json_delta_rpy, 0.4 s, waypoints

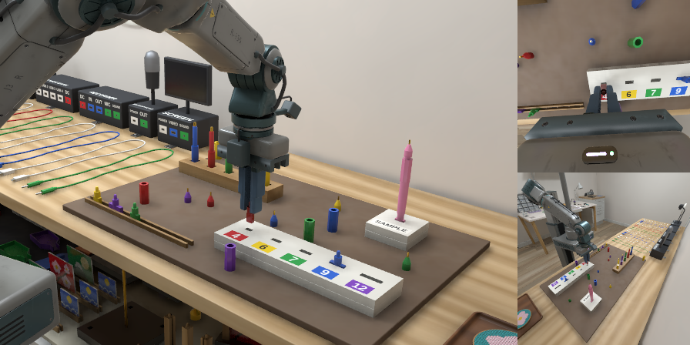R 426 -305 886, 0 0 -100, -23 -97 0, 10. Camera -398 -722 1281, 84 41 -35, 45 -89 3

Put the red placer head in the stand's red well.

{"arm": {"position": {"x": -2.2, "y": 0.3, "z": -10.2}, "grip": 0.00}}
